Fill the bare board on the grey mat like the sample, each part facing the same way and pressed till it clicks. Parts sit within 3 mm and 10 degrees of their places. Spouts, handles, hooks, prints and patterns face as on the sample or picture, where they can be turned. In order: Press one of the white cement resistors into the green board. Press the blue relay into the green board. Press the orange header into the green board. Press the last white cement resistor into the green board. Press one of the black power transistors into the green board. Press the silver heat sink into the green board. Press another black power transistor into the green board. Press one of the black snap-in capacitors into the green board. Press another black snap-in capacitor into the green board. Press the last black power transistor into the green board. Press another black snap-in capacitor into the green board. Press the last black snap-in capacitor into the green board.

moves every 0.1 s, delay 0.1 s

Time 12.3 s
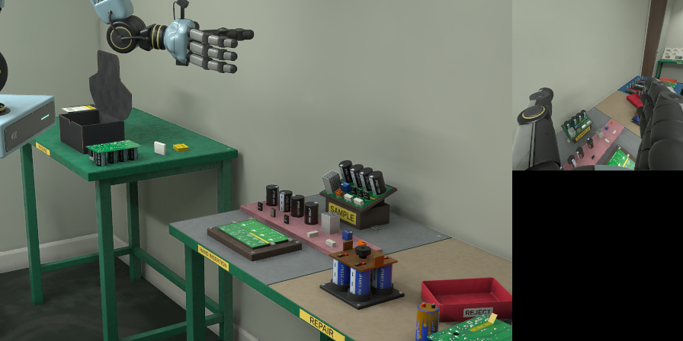C516 R485572759598507481480515403153t500408676i530590678m500590678r470590678e362466766

hold
B503500506
B511500520
B521501537
R502501502 B528501549
B530501551
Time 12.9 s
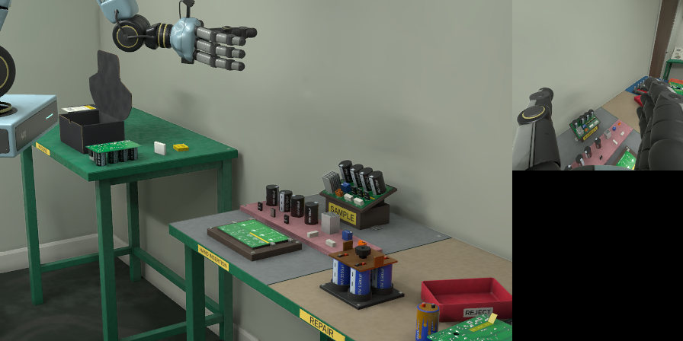C516 R489572771599507489488515402153t500408676i530590678m500590678r470590678e365466769

B525501545
B517501531
hold
R499499498
hold
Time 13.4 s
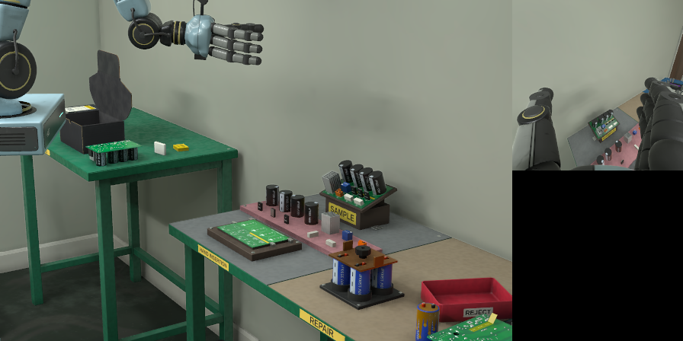C516 R495572790600507499498515401153t500408676i530590678m500590678r470590678e373466775

hold
hold
Ri500501499r500501499
Ri500509496r500509496
Ri500517491r500517491
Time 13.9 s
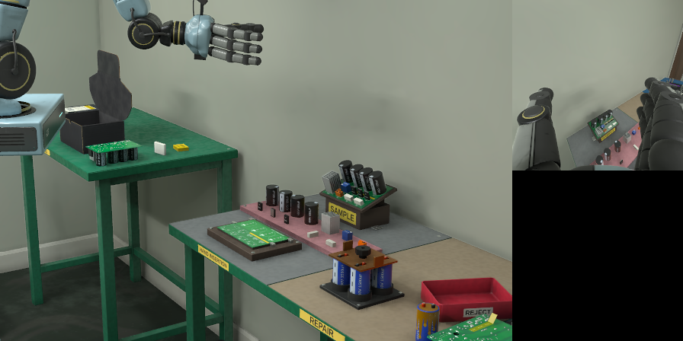C516 R495572790600507499498515401153t500408676i530591678m500590678r470591678e373466775

Ri500527485r500527485
Ri500521487r500521487
Ri500516489r500516489
hold
Ri500509492r500509492
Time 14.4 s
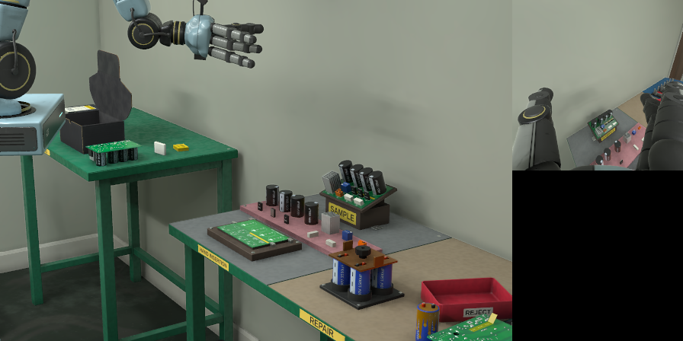C516 R495572790600507499498515401153t500407676i530618663m500590678r470618663e373466775

Ri500505496r500505496
R501501499500500501500t500503500i500504496m500497500r500504496
R503505496499500503500t500506500i500502498m500494500r500502498
R506510492498500507500t500509500m500491500
R510516487497499511500t500510500m500490500
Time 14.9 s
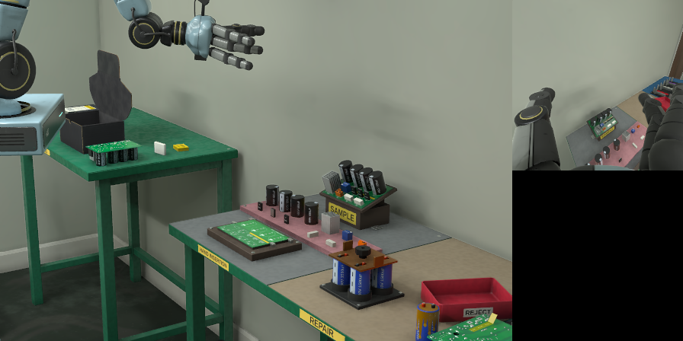C516 R496575788599512499497514401147t500413676i530625657m500584679r470625657e373466774

R514521483495498514500t500510500m500490500
R518527479494498518500t500509499m500490499
R521531477492497521500t500507499m500490499
R522533476491496522500t500506500m500490500
R522535475491495523500t500506500m500490500
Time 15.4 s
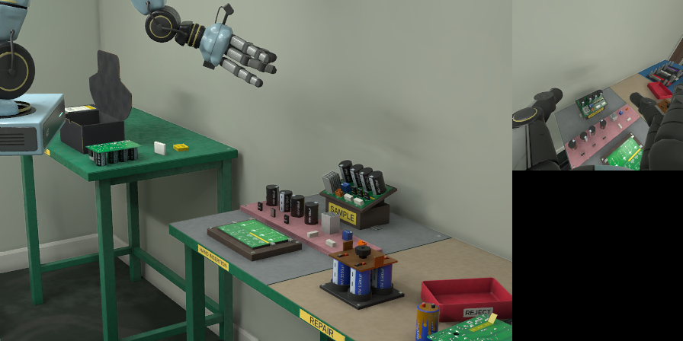C516 R506590778591541500500501400118t500426676i530625657m500567678r470625657e377466770

R522536475491494523500t500507500m500489500
R521533476491494522500t500508500m500488500
R518528479492495518500t500509500m500488500e526509498
R514523484494495515500t500509500m500488499e525508494
R513521486494495514500t500509500m500489494e525508487
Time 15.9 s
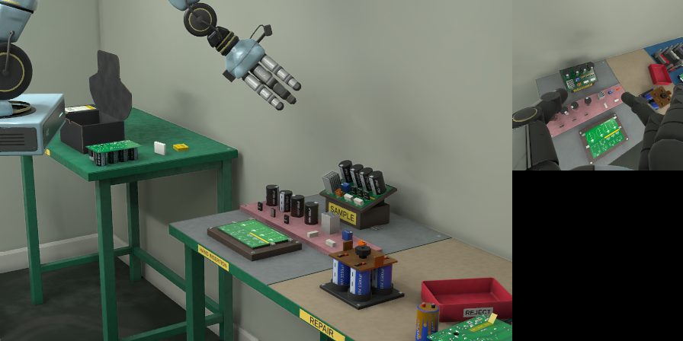C516 R515607767572570500512488401090t500436676i530625657m500550678r470625657e391470769

R513520486495496513500t500509500m500489489
R512520487496496512500t500509500m500489485
R511519488496495512500t500509500m500490488
R512519487495495512500t500509497m500490493
R516526484494493515500t500510492m500490497e535518483
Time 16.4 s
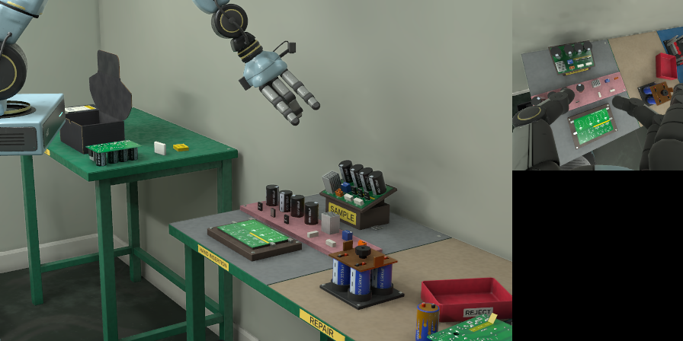C516 R521617760554584498523483404060t500449676i530625657m500532661r470625657e404476759

R520534482494491519500t500511487m500490499e544526482
R522539479494491521500t500511485m500495500e550534482
R522540479493490521500t500510488m500495500e552539485
R520539482494491519500t500509493
R518539484495492517500t500507498m500497500
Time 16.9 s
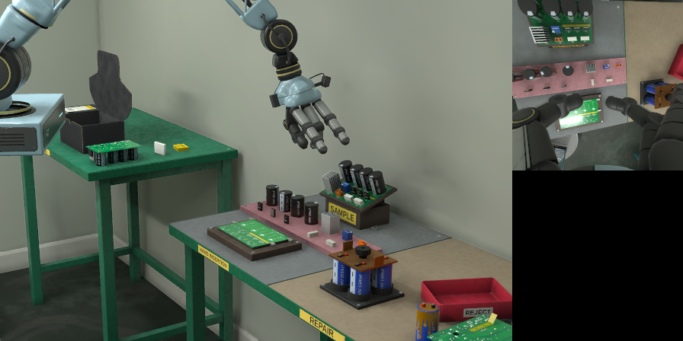C516 R531635750526597495543484411034t500465658i530625657m500522660r470625657e424489752

R513536487496494514500t500506500
R509531490497495510500t500505501
R505525495498497506500t500506501
R503520498499499503500
R501512500t500505500
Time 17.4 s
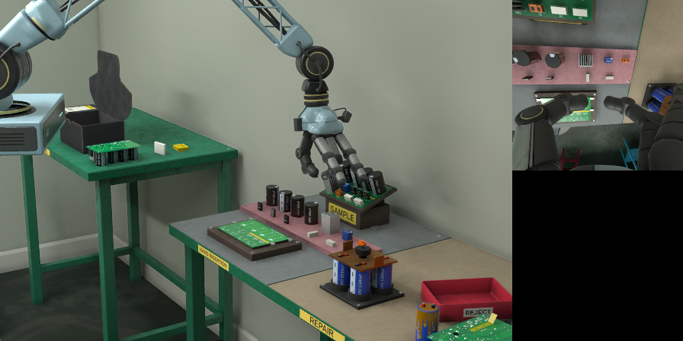C516 R536652745506599491553489416023t500474658i530625657m500520660r470625657e443509750

R500506500500500500500t500502499i500498502m500495498r500498502
Rt500500499i500499500m500499500r500499500
Rt500500499m500499500
Rt500501500i500501499m500502501r500501499
hold
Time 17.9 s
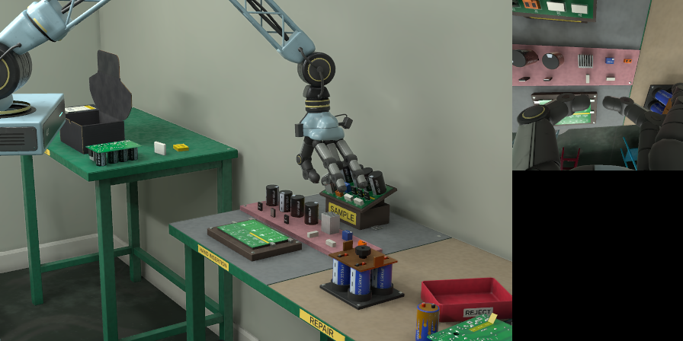C516 R536654745506599491553489416019t500476657i530624657m500519660r470624657e444510750

hold
R498505501
R497511501
R496522502
R495531502
R493540502501499500500
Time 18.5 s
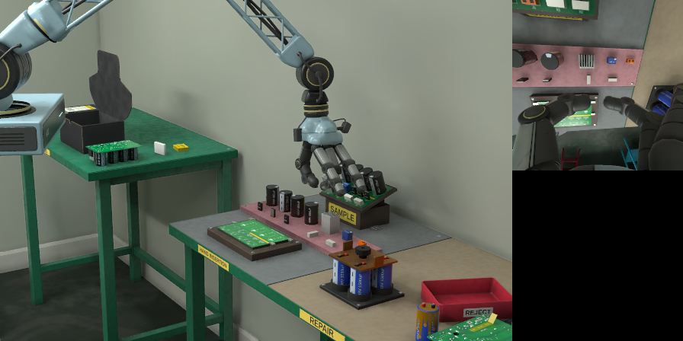C516 R535660746506599491553489416019t500477657i530625657m500520660r470625657e447514751

R494543502
R494541502
R496535502
R497526502
R498519501
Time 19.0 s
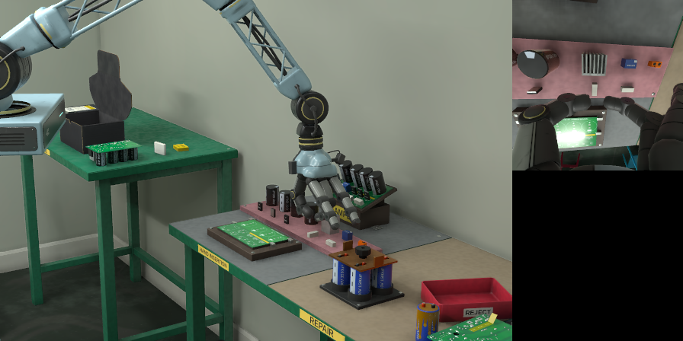C516 R532681747506600492554490416019t500477657i530625657m500520660r470625657e453524752

R499511501
R499506500
hold
R500500500
hold
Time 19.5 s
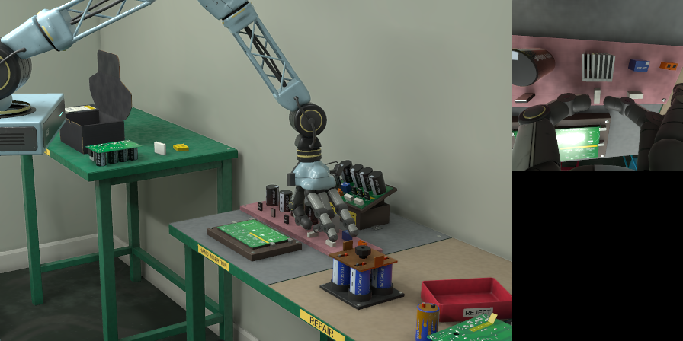C516 R531685747506600492554490416019t500477657i530625657m500520660r470625657e454526752

hold
hold
R500502500t500501500m500499500
R501505499t500503499i500496504m500496498r500496504
R501508499t500501500i500500501m500499500r500500501
R500508499t500502500i500497503m500497499r500497503
